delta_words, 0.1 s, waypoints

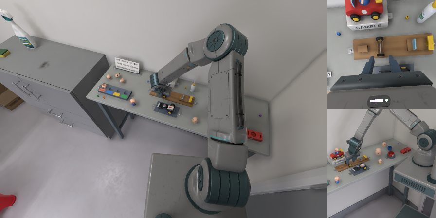R 4 726 584, 14 91 39, 94 0 -34, 42. Base. Camera 788, 0 84 54, 100 0 0

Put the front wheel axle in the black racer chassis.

R left 3 down 4 away 6 tipaway 0 B501500501
